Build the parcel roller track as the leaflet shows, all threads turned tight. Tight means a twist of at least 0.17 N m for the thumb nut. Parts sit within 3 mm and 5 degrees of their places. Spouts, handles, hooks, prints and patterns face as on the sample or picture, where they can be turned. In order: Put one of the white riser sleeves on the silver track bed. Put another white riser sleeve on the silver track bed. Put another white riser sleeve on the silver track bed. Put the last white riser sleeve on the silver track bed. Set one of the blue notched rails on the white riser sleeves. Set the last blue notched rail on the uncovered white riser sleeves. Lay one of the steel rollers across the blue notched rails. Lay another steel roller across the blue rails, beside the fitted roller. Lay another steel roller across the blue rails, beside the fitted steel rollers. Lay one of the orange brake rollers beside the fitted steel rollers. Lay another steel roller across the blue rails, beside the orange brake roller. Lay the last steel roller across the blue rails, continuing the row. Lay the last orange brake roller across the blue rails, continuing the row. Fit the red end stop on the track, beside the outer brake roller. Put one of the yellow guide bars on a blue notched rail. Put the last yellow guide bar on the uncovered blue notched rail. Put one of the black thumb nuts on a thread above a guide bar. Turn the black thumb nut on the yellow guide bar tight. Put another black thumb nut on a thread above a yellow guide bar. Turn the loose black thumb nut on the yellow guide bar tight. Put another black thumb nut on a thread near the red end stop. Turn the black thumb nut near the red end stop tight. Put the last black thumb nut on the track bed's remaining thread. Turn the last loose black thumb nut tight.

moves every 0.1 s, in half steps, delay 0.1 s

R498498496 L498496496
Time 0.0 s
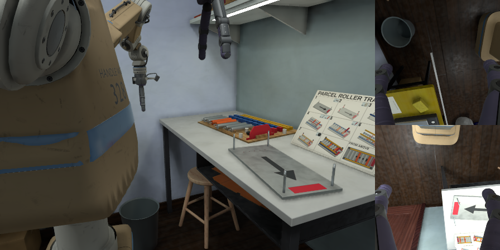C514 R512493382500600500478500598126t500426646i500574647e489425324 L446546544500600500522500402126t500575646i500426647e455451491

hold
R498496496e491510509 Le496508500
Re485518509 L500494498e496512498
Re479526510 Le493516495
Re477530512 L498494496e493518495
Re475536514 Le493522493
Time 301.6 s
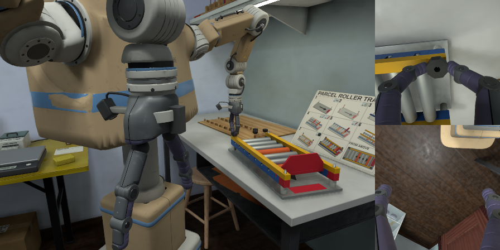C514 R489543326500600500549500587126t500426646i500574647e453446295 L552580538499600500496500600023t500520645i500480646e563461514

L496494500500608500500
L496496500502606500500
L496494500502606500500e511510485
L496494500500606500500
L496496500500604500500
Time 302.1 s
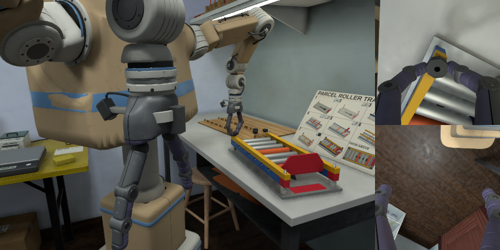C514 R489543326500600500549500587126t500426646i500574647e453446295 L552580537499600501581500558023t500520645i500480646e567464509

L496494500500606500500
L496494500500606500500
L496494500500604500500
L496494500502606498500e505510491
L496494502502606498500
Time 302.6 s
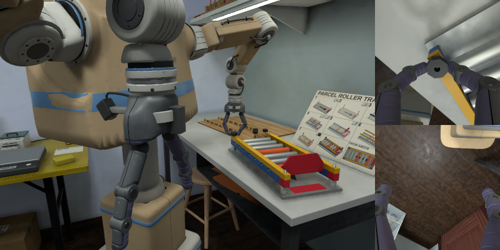C514 R489543326500600500549500587126t500426646i500574647e453446295 L552580537500600501593500465023t500520645i500480646e570469505

L496494502500606500500
L496494502500604500500
L496494502500606500500
L498494502500606500500
L498494500500606500500
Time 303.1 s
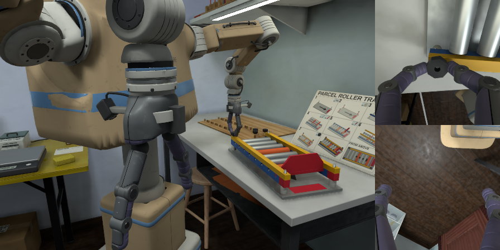C514 R489543326500600500549500587126t500426646i500574647e453446295 L552580537501600500522500402023t500520645i500481646e571473503

L498494500500606498500e503512494
L498494500500598498500
L498494500500562500500
hold
hold
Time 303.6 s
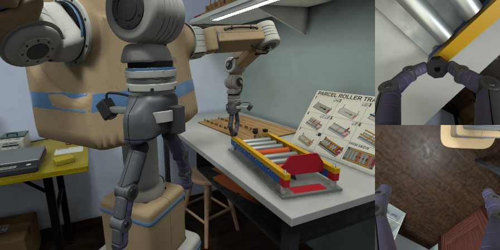C514 R489543326500600500549500587126t500426646i500574647e453446295 L552580538501600499448500415023t500520645i500481646e572477501

hold
L498494500500496500500t500481492i500528487
L498494500500492500500t500493498i500510497
L498494500500480498500t500501500i500499500
L498496500500464498500t500503500i500497500
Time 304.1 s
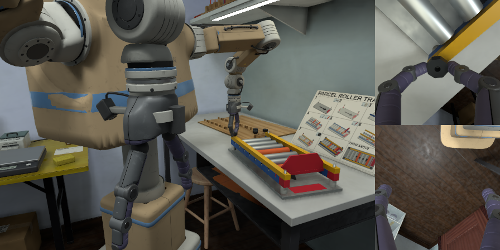C514 R489543326500600500549500587126t500426646i500574647e453446295 L552580538501600499452500412024t500521646i500480646e572477501

L498498498500434500500t500504500i500496500
L498498498500408500500
L496496498500398500500i500497500e496478504
L496496500500392500500t500501500
L498496500500392500500t500501500i500498500
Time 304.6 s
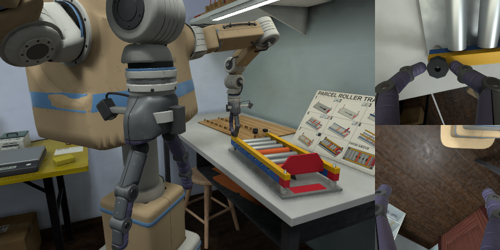C514 R489543326500600500549500587126t500426646i500574647e453446295 L552580538501600500524500403033t500525646i500476646e571474503

L498498498500394500500t500501500
L498498498500392500500t500501500e495480507
L498496500500392500500
L498496500500394500500
L498496498500394500500
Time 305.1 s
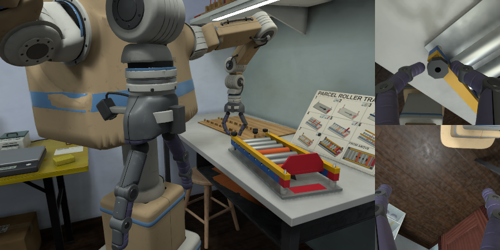C514 R489543326500600500549500587126t500426646i500574647e453446295 L552580538500600501595500468036t500526646i500474646e569469506

L496496498500394500500
L498498498500392500500e491480511
L498498500500392500500
L498496500500392500500
L496496500500392500500
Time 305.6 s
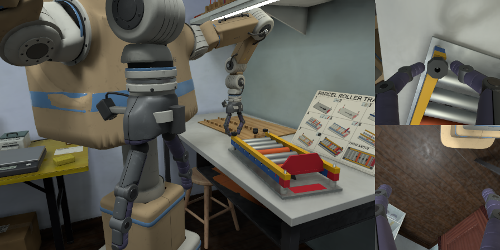C514 R489543326500600500549500587126t500426646i500574647e453446295 L552580538500600500579500561036t500526646i500474646e567465509

L498496498500390500500
L498496498500394500500e487482513
L498498498500394500500
L496498500500394500500
L498496500500394500500
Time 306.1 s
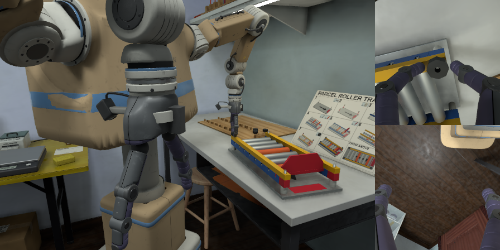C514 R489543326500600500549500587126t500426646i500574647e453446295 L552580537499600500490500600036t500526646i500474646e563461513

L498496500500392500500
L498496500500390500500
L498498500500392500500
L496498498500394500500e482488520
L496496498500394500500
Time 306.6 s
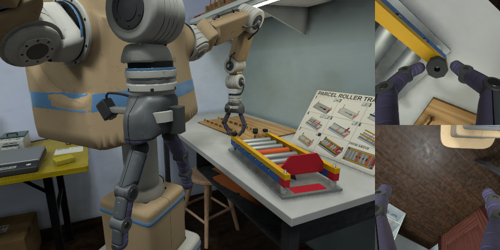C514 R489543326500600500549500587126t500426646i500574647e453446295 L552580538500600499411500546036t500526646i500474646e560459517

L498496498500398500500
L498496500500420500500
L496496500500450500500t500495500i500504500
L498498498500470498500
L498498498500482498500t500495500i500504500
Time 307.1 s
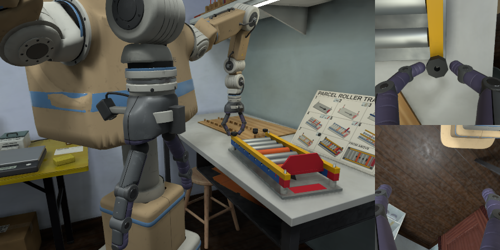C514 R489543326500600500549500587126t500426646i500574647e453446295 L552580538500600499403500476032t500524646i500476646e556456521

L498496500500496500500t500495500i500504500
L498496500500514500500t500499500i500505500
L498496500500550500500t500495498i500507498
L498498500500584500500t500485494i500521492
L498498500500600500500t500476489i500533484
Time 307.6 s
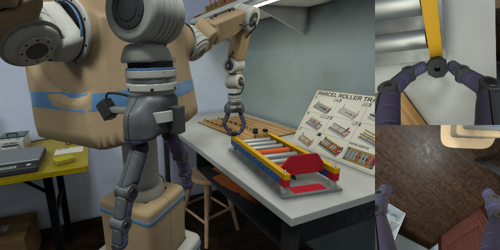C514 R489543326500600500549500587126t500426646i500574647e453446295 L552580538500600499400500496026t500521646i500479647e557457520

L498496500500604500500t500475488i500535481
L498496498502604500500t500474488i500535481
L498496498502602500500
L496494498500602500500i500535482e511506487
L496494500498604500500
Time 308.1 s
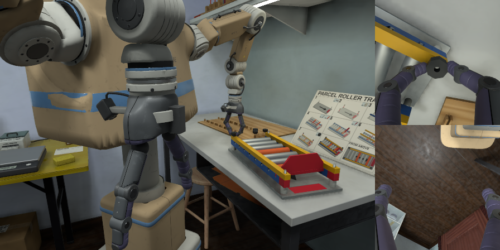C514 R489543326500600500549500587126t500426646i500574647e453446295 L552580538499600500440500580023t500519645i500480646e561459516

L496496500500602500500
L496496498500604500500
L496494498500604500500
L496494498500606500500
L496496498500604500500
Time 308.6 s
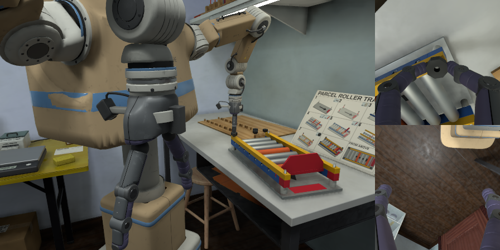C514 R489543326500600500549500587126t500426646i500574647e453446295 L552580538499600500531500595023t500519645i500480646e565462512

L496494498500602500500e509510487
L496494498500602500500
L496496500500602500500
L494494501500604500500
L494494501500604498500
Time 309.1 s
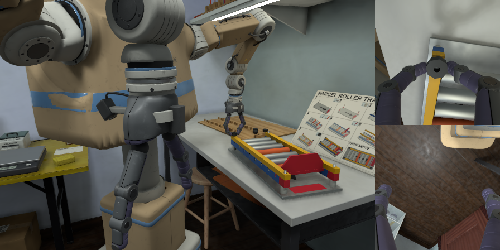C514 R489543326500600500549500587126t500426646i500574647e453446295 L552580538499600501596500529023t500519645i500480646e568466508

L496494500500602500500
L496494500502604500500e507510487
L496494500502606500500
L496494500500604500500
L496494502500604500500
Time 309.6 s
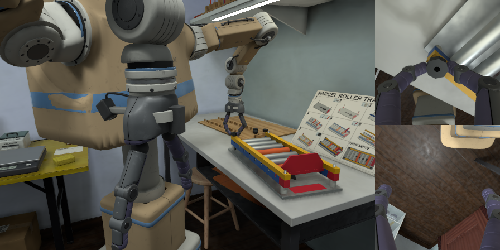C514 R489543326500600500549500587126t500426646i500574647e453446295 L552580537500600501579500438023t500520645i500480646e570470505

L496494502500604500500
L496494502500606500500
L496494502500600500500
L498494502500564498500
L506496501
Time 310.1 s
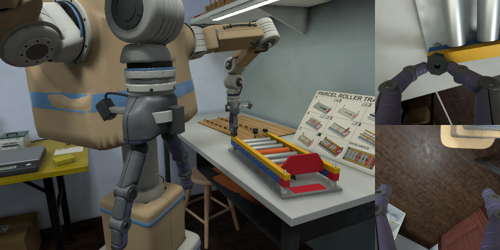C514 R489543326500600500549500587126t500426646i500574647e453446295 L550580537500600500501500400021t500519645i500481646e572475503

hold
hold
L508496501502498498500t500487495i500519493
L508496501502494498500t500501500i500501500
Lt500502500i500498500e498488502
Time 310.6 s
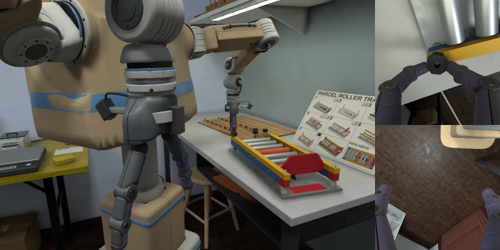C514 R489543326500600500549500587126t500426646i500574647e453446295 L550580538501600500499500400022t500519646i500481646e572476502

L508496499t500504500i500496500
Lt500504500i500495500
Lt500505500i500496500
L496494500t500503500
L496484500
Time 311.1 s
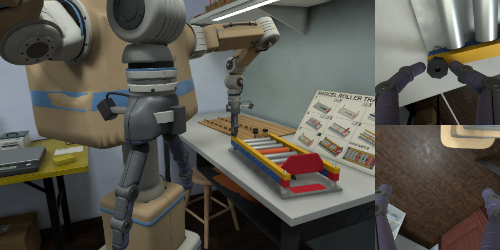C514 R489543326500600500549500587126t500426646i500574647e453446295 L552580538501600501499501400035t500526646i500475647e572474503

L498470500
L498454498
L498442498t500501500i500499500
L496448498
L498462500
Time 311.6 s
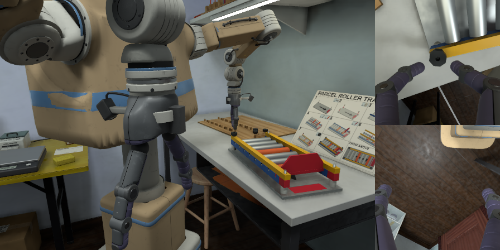C514 R489543326500600500549500587126t500426646i500574647e453446295 L552570538502600501499501400037t500527646i500474647e572469500

L498480500
hold
hold
hold
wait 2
B498504499
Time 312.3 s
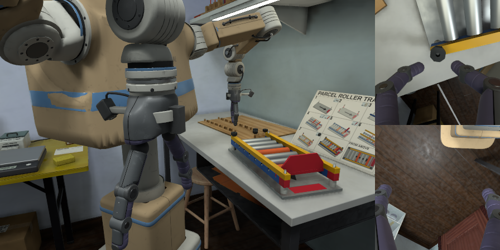C514 R489543326500600500549500587126t500426646i500574647e453446295 L552567538501600501499501400038t500528646i500473647e571466499

B496511498
B493518496
L499500506498500500500 B489525494
B486532492
L498500504 B485539491
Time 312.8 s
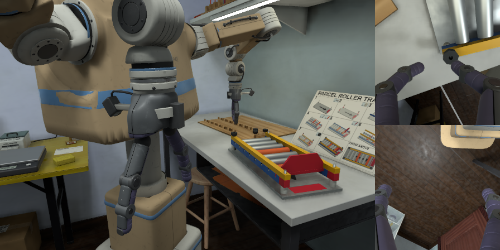C514 R489543335500600500550500586126t500426646i500574647e453446303 L554566546501600500498500400038t500528646i500473647e573466506

B483544490
B481547490
B479550489
B479551488
B479552488
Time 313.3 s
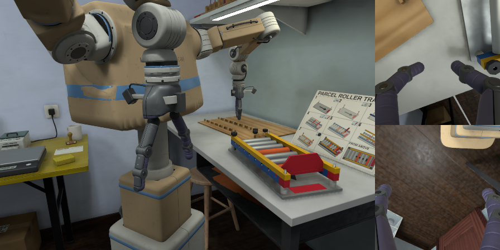C514 R489543361500600500554500584126t500426646i500574647e452446329 L563566569501600500494500400038t500528646i500473647e580466527

B480550489
B480549489
B482545490
B483541491
B486535492
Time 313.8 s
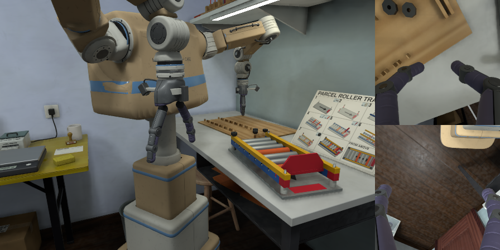C514 R491543388500600500557500582126t500426646i500574647e452446358 L573567593501600500490500401038t500528646i500473647e588466550

B488529493
B491522495
B494515497
B497508498
hold
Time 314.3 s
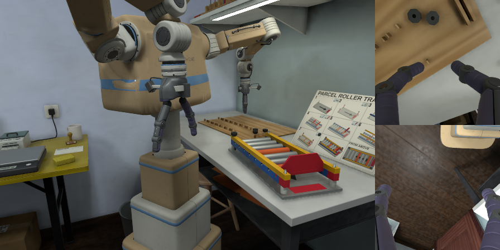C514 R492543401500600500559500581126t500426646i500574647e452446374 L578567604501600500488500401038t500528646i500473647e593466563

hold
hold
hold
L500500504500482500500
L504502504500462500500
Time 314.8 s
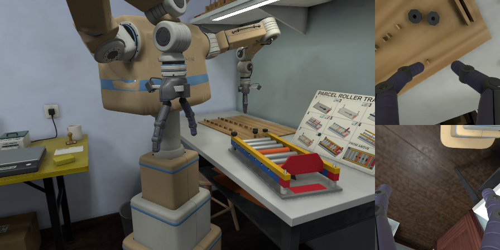C514 R492543401500600500559500581126t500426646i500574647e453446374 L579567604501600500489500401038t500528646i500473647e593466564

L506504503500446500500
L507506505500438500500
L509506505500432500500
L509506505500430500500
L509506505500432500500
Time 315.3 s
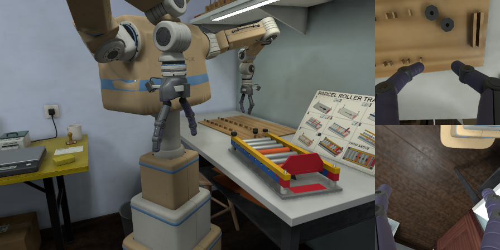C514 R492543401500600500559500581126t500426646i500574647e453446374 L581569605501600500542500409038t500528646i500473647e593466565

L509506505500432500500
L509506505500430500500
L509506507502432500500e495490510
L509506505500430500500
L509506505500432500500
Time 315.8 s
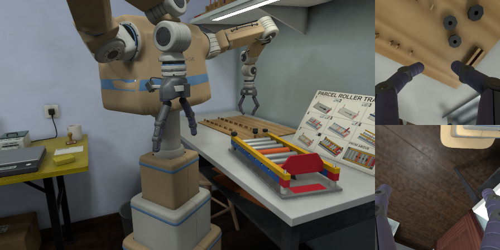C514 R492543401500600500559500581126t500426646i500574647e453446374 L584571607500600501588500453038t500528646i500473647e592464568

L509506505500432500500
L509506505500432500500
L509506507500430500500
L509506507502430500500
L509504505502432500500
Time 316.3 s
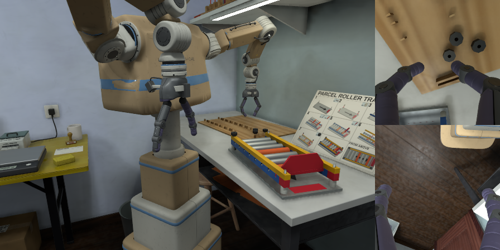C514 R492543401500600500559500581126t500426646i500574647e453446374 L587574609499600500599501515038t500528646i500473647e591463572

L509506505500430500500
L509506505500432498500
L509506507500432498500
L509506505500430500500e488492523
L509506505500432500500
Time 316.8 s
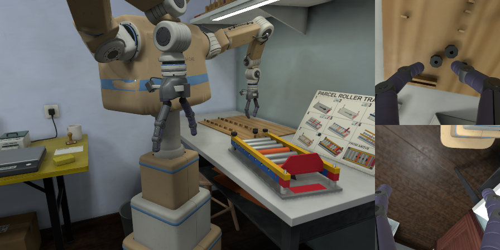C514 R492543401500600500559500581126t500426646i500574647e453446374 L590577611500600500570500572038t500528646i500473647e589462576

L509504505500432500500
L509506505500430500500
L509506505500430500500
L509506505502432500500
L509506505502432500500
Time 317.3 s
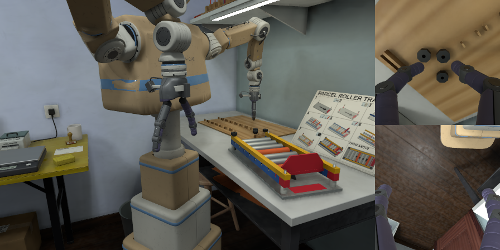C514 R492543401500600500559500581126t500426646i500574647e452446374 L593579612500600499513501599038t500528646i500473647e586461582

L509506507500430500500
L509506507500432498500
L509504505500434498500
L506504503500444500500
L504502502500458500500
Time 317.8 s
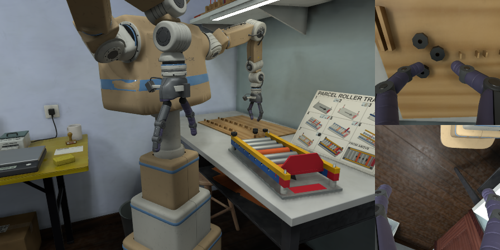C514 R492543401500600500559500581126t500426646i500574647e452446374 L596581614500600499452501588038t500528646i500473647e583462587

L502500502500476500500
L498498502502488500500
hold
hold
L498506498
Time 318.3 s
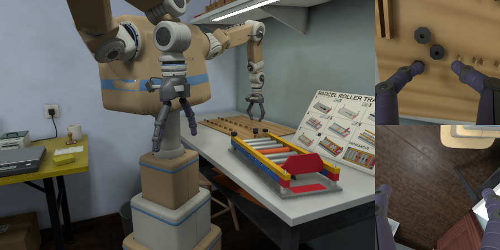C514 R492543401500600500559500581126t500426646i500574647e452446374 L597582614500600500438500579038t500528646i500473647e582463589

L498518498
L498534498
L498546498
L498546498
L498538498
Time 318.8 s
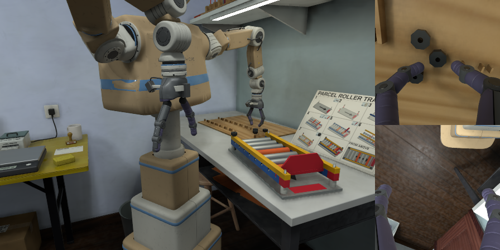C514 R492543401500600500559500581126t500426646i500574647e452446374 L597591614500600500438500579038t500528646i500473647e582469591

L498528500
L498520500t500496500i500505500
L498512498
L498504500t500496500i500505500
L496500500t500496500i500505500
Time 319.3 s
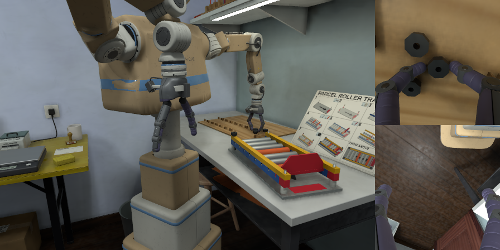C514 R492543401500600500559500581126t500426646i500574647e452446374 L597598614500600500438500579031t500524646i500477647e581476594

Lt500496500i500505500
Lt500496500i500505500
Lt500499500i500504499
Lt500495498i500510497
Lt500491496i500516494
Lt500489496i500516494
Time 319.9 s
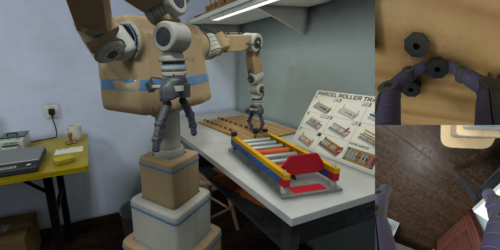C514 R492543401500600500559500581126t500426646i500574647e453446374 L597598614500600500438500579025t500521646i500480647e581476595

Li500517494e511506487
L498496500e523512470
Le530516457
Li500516495e532524451
Le528530453
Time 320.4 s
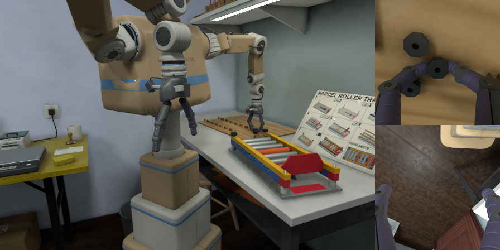C514 R492543401500600500559500581126t500426646i500574647e452446374 L597598614500600500438500579024t500521645i500480646e585478589

Le524536456
Le519538460
Le516548458
Le512552459
L498498498e506540473
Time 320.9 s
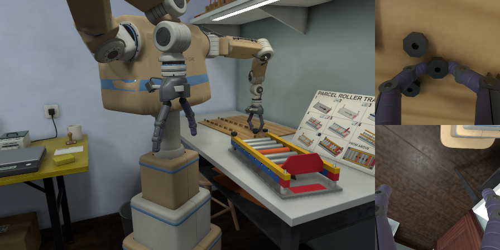C514 R492543401500600500559500581126t500426646i500574647e453446374 L597598614500600500438500579024t500521645i500480646e591488577

Le501516492
hold
hold
hold
L498484500
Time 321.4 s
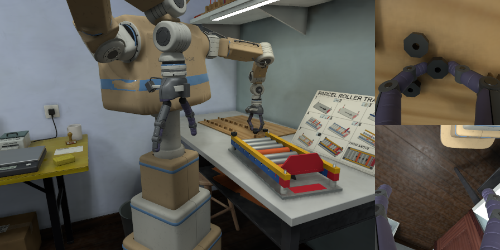C514 R492543401500600500559500581126t500426646i500574647e453446374 L597598614500600500438500579024t500521645i500481646e592492573

L498468500
L496448498
L496430498
L497410492
L497400484498498500500e509446465
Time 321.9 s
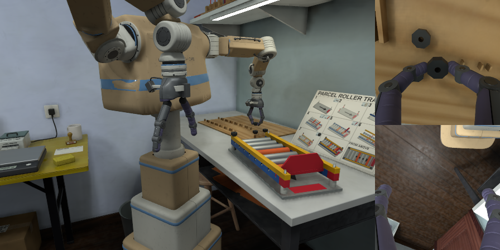C514 R492543401500600500559500581126t500426646i500574647e453446374 L597586614500600500438500579024t500521645i500480646e593486571

L497410464498494500500
L497428444500492500500
L495454422500488500500
L495472404498486500500
L495486396498484500500
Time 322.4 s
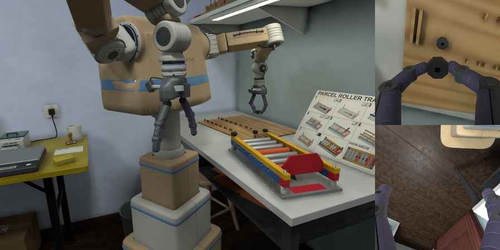C514 R492543401500600500559500581126t500426646i500574647e452446375 L597568599501600500433500574024t500521645i500480646e596473555

L494494390498484500500
L494498390500484500500
L494498390500484502500
L494496392498484502500
L495496394498484500500
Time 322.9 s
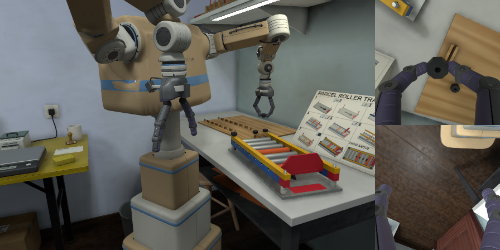C514 R492543401500600500559500581126t500426646i500574647e452446375 L596567570500600500422500563024t500521645i500480646e592469528

L496498406498486500500
L495498426500488500500
L497498448500490500500
L497498468
L499498484498498500500
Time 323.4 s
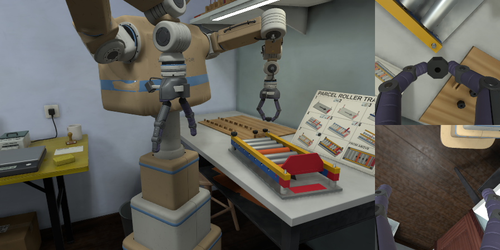C514 R491543401500600500559500581126t500426646i500574647e452446375 L596567549500600501415500553024t500521645i500480646e581467509

L499498494
hold
hold
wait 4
L498498504
hold
